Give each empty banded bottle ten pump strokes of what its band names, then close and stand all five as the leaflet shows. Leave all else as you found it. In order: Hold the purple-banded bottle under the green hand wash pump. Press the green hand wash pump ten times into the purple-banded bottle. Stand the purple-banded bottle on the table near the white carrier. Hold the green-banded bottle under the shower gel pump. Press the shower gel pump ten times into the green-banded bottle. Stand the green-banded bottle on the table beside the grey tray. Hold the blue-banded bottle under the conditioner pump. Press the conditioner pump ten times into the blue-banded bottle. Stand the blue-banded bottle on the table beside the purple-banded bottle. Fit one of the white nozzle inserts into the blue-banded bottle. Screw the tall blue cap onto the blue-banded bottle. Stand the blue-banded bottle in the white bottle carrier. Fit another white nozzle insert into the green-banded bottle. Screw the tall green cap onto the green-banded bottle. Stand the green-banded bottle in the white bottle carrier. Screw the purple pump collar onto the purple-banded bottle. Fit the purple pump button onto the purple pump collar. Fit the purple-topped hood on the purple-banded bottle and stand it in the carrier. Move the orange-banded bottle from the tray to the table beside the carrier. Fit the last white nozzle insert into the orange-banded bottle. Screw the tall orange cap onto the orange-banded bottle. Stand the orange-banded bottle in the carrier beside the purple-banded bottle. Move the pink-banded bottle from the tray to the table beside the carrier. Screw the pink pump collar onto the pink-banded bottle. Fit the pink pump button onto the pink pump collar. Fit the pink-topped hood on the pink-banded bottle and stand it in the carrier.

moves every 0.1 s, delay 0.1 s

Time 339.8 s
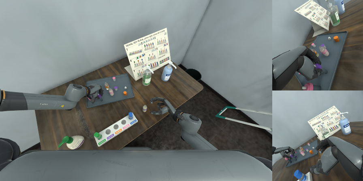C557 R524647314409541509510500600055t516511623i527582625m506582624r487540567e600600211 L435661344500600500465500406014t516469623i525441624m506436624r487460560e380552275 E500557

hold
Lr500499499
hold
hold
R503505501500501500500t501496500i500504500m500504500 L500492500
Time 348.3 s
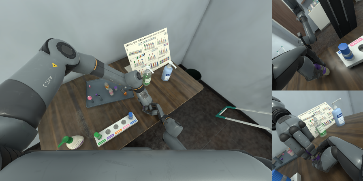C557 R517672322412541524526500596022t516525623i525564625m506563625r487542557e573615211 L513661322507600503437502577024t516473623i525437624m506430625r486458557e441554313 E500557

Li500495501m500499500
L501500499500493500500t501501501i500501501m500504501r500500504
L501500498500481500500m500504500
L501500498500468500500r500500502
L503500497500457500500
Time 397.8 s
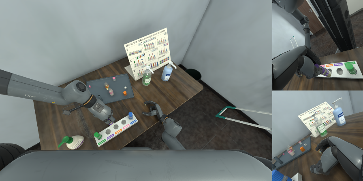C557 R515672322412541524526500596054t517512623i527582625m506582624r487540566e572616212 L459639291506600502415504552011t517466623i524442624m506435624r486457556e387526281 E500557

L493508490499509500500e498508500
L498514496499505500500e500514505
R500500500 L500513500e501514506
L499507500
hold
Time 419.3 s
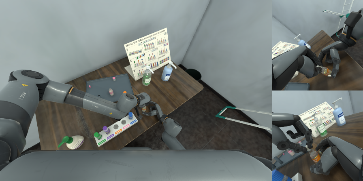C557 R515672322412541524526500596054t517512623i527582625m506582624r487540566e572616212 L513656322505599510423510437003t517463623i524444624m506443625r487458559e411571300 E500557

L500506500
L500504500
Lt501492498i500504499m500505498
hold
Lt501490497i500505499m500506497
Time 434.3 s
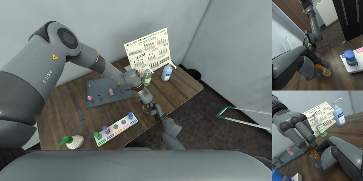C557 R515672322412541524526500596022t516527624i525566625m506565624r487541557e572616212 L513657323502600501424501565018t517472623i525439625m506435625r486457556e446543314 E500557

Lt500508500i501488500m500491500r500502504
Lm500492500r500501505
Lt500505500i501493500m500496500r500501505
Rt505538484i498479493m500481492 Lt500501500r500501506
L500500500500492500500r500501505
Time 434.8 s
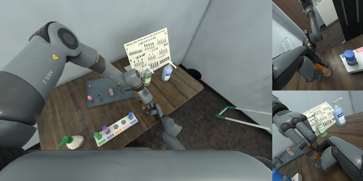C557 R515672322412541524526500596022t516527624i525566625m506565624r486543556e572616212 L513657323502600501424500565035t517479623i526428625m506427624r487458561e446543313 E500557

L501500500500478500500r500501504
L501500499500464500500
L502500499500453500500
L502500499500447500500
L502500499501445500500e448545482
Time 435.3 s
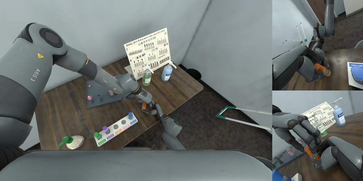C557 R515672322412541524526500596022t516527624i525566625m506564625r486543556e572616212 L514657323500600501402500520035t517479623i526428625m506427625r487460566e433545312 E500557

L502500500501444500500
L502499501501445500500e479554479
L501500502501445500500e498546485
L502500502501445500500
L502500502501445500500e525542490
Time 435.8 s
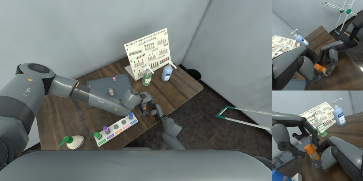C557 R516672322412541524526500596022t516527624i525566625m506564624r486543556e573616212 L515657323499600500434499425035t517479623i526428625m506427625r487460566e417570303 E500557

L502500501501445501500
L502500502501444501500e541538488
L501500502501445501500
L500499501501452501500t500499500i500501500
L500500500501460501500t501490499i500505499m500505499r500500499e534520486
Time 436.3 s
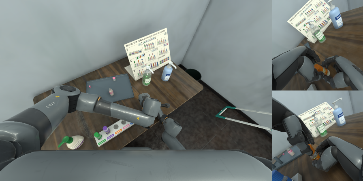C557 R515672322412541524526500596022t516527624i525566625m506564625r486543556e572616212 L515657324499600499532499405035t517479623i526428625m506427625r487460566e434591296 E500557

L500500500501475501500t500498500i500503500m500503500r500500501
L500500500500490501500t500497500i500504500m500505500r500500501
L500500500t499498501i500503501m500504501
Li500504500m500505500
Lt500497500i500505500m500505500
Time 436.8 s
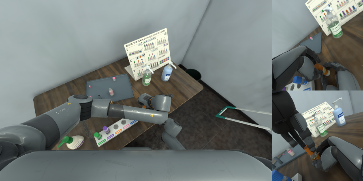C557 R515672322412541524526500596022t516527624i525566625m506564625r486543556e572616212 L514657324499600499567500426025t517474623i525433625m506433625r487460567e444597292 E500557

Lt500495500i499506500m500501500
Lt500499500
Li499506500
Lt501492498i500504499m500505498r500500499
Lt502479493i499509496m500511496r500500497
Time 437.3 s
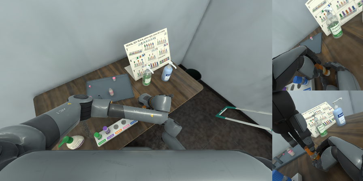C557 R515672322412541524526500596022t516527624i525566625m506564625r486543556e572616212 L515657324498600499567500425019t516472624i525439625m506434625r487460567e444597292 E500557

Lt503472490i499512495m500513495
Lt503474491m500513495r500500497
L500500499500508500500t502476491m500514494r500500497
L501500499500521500500r500500497
L500500499500536500500r500500497e472482514
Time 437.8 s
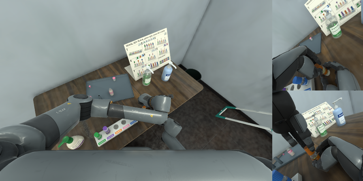C557 R515672322412541524526500596022t516527624i525565625m506564624r486543556e572616212 L515658324498600499563500422013t517468623i525441624m506435625r487460563e443597293 E500557

L500500499500547499500
L500500499499553499500t502475491i499511496m500515494r500500497e459466516
L499500498499555500500t503472488i499512495m500517492
L499501498500555500500t503469486i499513495m500518492r500499498e465461511
L499501499500555499500t503467485i499514494m500519491
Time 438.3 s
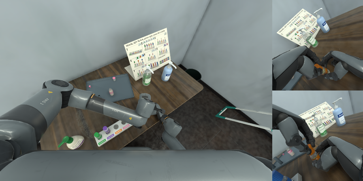C557 R516672322412541524527500596022t516527624i525566625m506564624r486543556e572616212 L515658323497600500481500402012t517468623i524443624m506435625r487460559e425582300 E500557

L498500499499555499500r500499499e480457510
L497500500499555499500i499512495r500499499
L497501501499554499500
L498500502499554499500
L498500503499555499500
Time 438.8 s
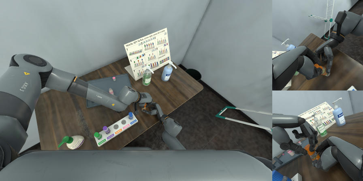C557 R516672322412541524527500596022t516527624i525566625m506564625r486543556e573616212 L514658322499600503405500468011t517467623i524444623m506435625r487458557e419559307 E500557

L498500504499555500500e558465515
L499500504499549501500e553483508
L499500502499540501500t503470486i499511495r500499500
L499500502499525500500t501485495i500505498m500509496
L500500501499510500500t500501500i500499500m500501500r500501500
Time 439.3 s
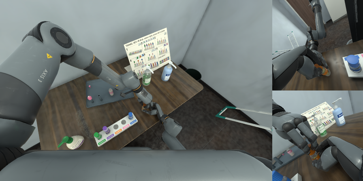C557 R516672322412541524527500596021t517527624i525566625m506564625r486543556e572616212 L513658322501600502418500558011t517467623i524444623m506435625r487458557e443543313 E500557

L501500501500502500500m500499500r500501500
Lt500501500i500499500m500499500
Lt500501500i500499500m500498500
Lt500502500i500497500m500497500
Lt500509500i501487501m500492500r500501504
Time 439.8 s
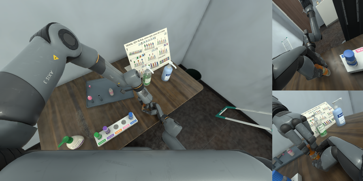C557 R516672322412541524527500596021t517527624i525566625m506564625r486543556e572616212 L513658323502600501424500565017t517470623i525441624m506433625r487458557e446544313 E500557

Lt500511500i502484501r500501505
Lt500508500i501487500m500497499r500500506
Lt500502500i500496500m500501499r500501506
Li500501500
Lm500501500
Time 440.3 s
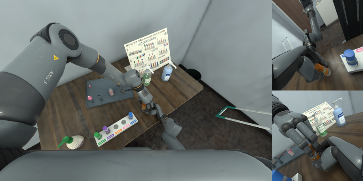C557 R515672322412541524526500596022t516527624i525566625m506564625r486543556e572616212 L513658323502600501424500565038t517480623i526425624m506426624r487459564e446544313 E500557

Lr500500501
hold
hold
L500500499500487500500
L501500499500472500500
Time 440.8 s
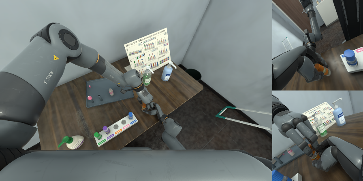C557 R515672322412541524526500596022t516527624i525566625m506564625r486543556e572616212 L513658323502600501424500565036t517479623i526427625m506427624r487460566e446544313 E500557

L501500499500459500500
L502500499500449500500
L502500499500445500500
L502500500501446500500e452549480
L501500501501445500500
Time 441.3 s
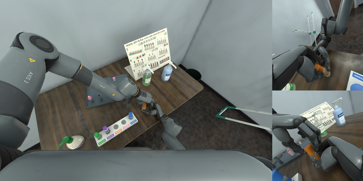C557 R516672322412541524526500596022t516527624i525566625m506564625r486543556e572616212 L514658322500600501400500491036t517479623i526427625m506427624r487460566e425551310 E500557

L502499502501445500500e487551481
L502500502501445500500
L503500502502445500500e520542490
L502500502501444501500
L502499502501445501500e537539489
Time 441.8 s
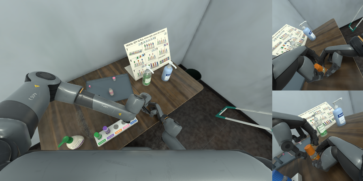C557 R515672322412541524526500596022t516527624i525566625m506564625r486543556e572616212 L515658323499600500459500409036t517479623i526427625m506427624r487460566e420577301 E500557

L501500502501446501500
L500500502501446501500t500498500i500502500m500502500e543533484
L500500501501454501500t500496500
L500500500501466501500t501487498i500506499m500506499r500499498
L500500500500481501500t500497500i500504500m500504500r500500501
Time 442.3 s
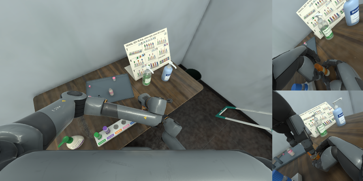C557 R515672322412541524526500596022t516527624i525566625m506564625r486543556e572616212 L515658324499600499553500415033t517478623i526429625m506429624r487460566e439596294 E500557

L500500500500494501500t500498500i500504500m500504500r500500501
Lt499500501i500503501m500504501
Li500504500m500504500
Lt500497500i500505500m500499500
Lt500496500i499506500
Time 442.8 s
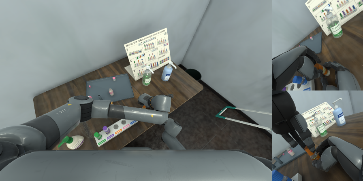C557 R516672322412541524526500596022t516527624i525566625m506564625r486543556e572616212 L515658324498600499567500426020t517472623i525435625m506435625r487460567e444598291 E500557

Lt500501500
Lt500498499i500502499m500502499
Lt501487496i500506498m500507498r500500498
Lt502483495i499507497m500509497r500500497
Lt502483495i499508497r500500497
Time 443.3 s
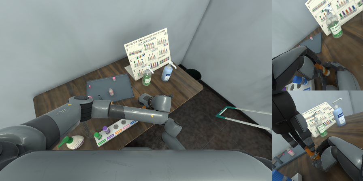C557 R515672322412541524526500596022t516527624i525566625m506564625r486543556e572616212 L515658324498600499567500425016t517469623i525439625m506434624r487460566e444598291 E500557

L500500500500502500500t502481493i499510496m500510496r500500497
L500500500500513500500t502478492i499511496m500512496r500500497e489492507
L500500499500527500500r500500497
L500500499500540499500i499511496m500512495r500500497e468478515
L500500498500550499500t503475490i499513495m500514494r500500497
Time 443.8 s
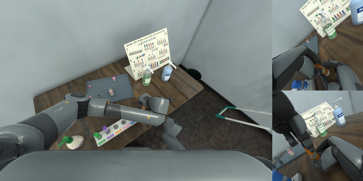C557 R515672322412541524526500596021t516527624i525566625m506564625r486543556e572616212 L515658324498600500550501413013t517467623i525440624m506435624r487460561e439595294 E500557

L499500498500554500500t503472488i499514495m500515494e460465515
L499500498499555500500t504468486i499515494m500516493r500499498
L499500499499556500500t504469486e467460511
L499500499499555499500r500499499
L498500499499555499500r500499499e487458511
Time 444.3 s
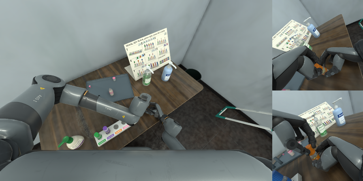C557 R516672322412541524527500596021t517527624i525566625m506564625r486543556e572616212 L515658323497600502453500412012t517467623i525441624m506435624r487459558e420576302 E500557

L498501500499555499500
L498501501499554499500
L498500501499555499500
L498500502499555499500e555455519
L499500503499553500500
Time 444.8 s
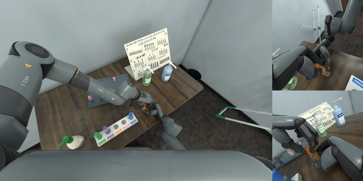C557 R516672322412541524527500596021t516527624i525566625m506564625r486543556e573616212 L514658322500600503400500497012t517467623i525441624m506435624r487458557e425551311 E500557

L499500503499546501500
L499500502499534501500t502476491i499511496m500513495r500499500e532502502
L500499501499519500500t501492498i500504499m500505499r500499500
Lt500501500i500499500m500499500r500501500
Lt500501500i500499500r500501500
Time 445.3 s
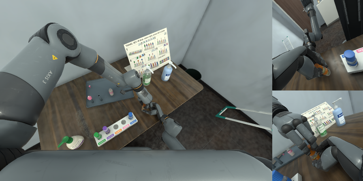C557 R515672322412541524527500596021t517527624i525566625m506564625r486543556e572616212 L513658323501600501424500564013t517468623i525441624m506435625r486457557e445544313 E500557

L501500500t500501499i500499499m500498499
Lt500501500i500498500m500498500
Lt500505500i501493500m500494500r500500502
Lt499510500i501488500m500493500r500501505
Lt499511500i501491500m500496500r500502506
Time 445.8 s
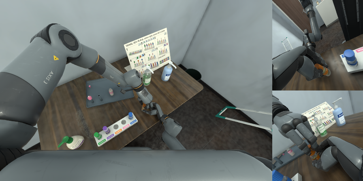C557 R515672322412541524526500596021t516527624i525566625m506564625r486543556e572616212 L513658323502600501424500565021t518472623i525436624m506431625r487458557e446544313 E500557

Lt500505500m500499500r500501506
L500500500500498500500m500501500r500500505
L500501500500487500500t500499500
L501501499500474500500r500500502
L501500499500461500500
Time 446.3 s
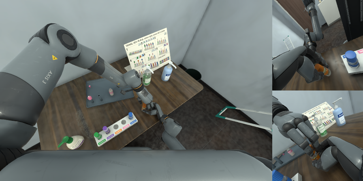C557 R515672322412541524526500596021t517527624i525566625m506564625r486543556e572616212 L513658323501600501418500558036t517480623i526428624m506427624r487460566e444544313 E500557

L502500499501451500500
L503500499501448500500
L502499499501448500500
L500499501501456500500e467544481
L500500502501467500500
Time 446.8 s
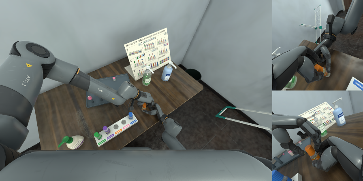C557 R515672322412541524526500596021t516527624i525566625m506564625r486543556e572616212 L515658322499600501404500474036t517480623i526428624m506428624r487460567e421556308 E500557

L501500501501481499500
hold
hold
hold
L501500500
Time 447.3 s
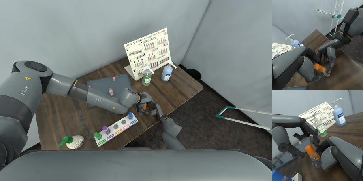C557 R515672322412541524526500596021t516527624i525566625m506564625r486543556e572616212 L514658323500600502417501444036t517480623i526428624m506428624r487460567e416566304 E500557

hold
hold
hold
hold
hold
